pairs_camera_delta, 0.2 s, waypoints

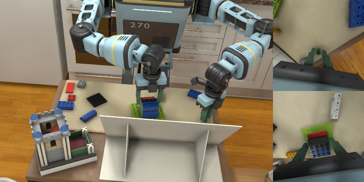R 49 35 1309, -6 75 66, 98 -8 17, 74. L 278 101 1316, -7 76 65, 80 -34 49, 24. Base. Camera 956, 5 -76 -65

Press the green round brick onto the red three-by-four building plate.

R: position x=+0 y=+0 z=-1 rotation rx=-0.1 ry=+0.0 rz=+0.0 | L: position x=+0 y=+2 z=+2 rotation rx=-0.1 ry=+0.0 rz=+0.0 grip=-24 | base forward=+0 left=+0 turn_left=+0.0
